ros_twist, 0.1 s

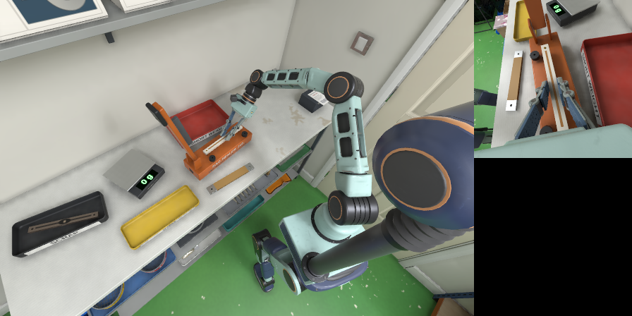R 541 241 108, -26 59 -77, 89 45 5, 21. Base. Camera -80 453 873, 52 -23 -82, -32 -94 6

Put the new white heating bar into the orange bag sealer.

twist: {linear: {x: -0.001, y: 0.000, z: -0.015}, angular: {x: 0.00, y: 0.00, z: 0.00}}
gripper: {position: 0.013}
cmd_vel: {linear: {x: 0.000, y: 0.000}, angular: {z: 0.00}}
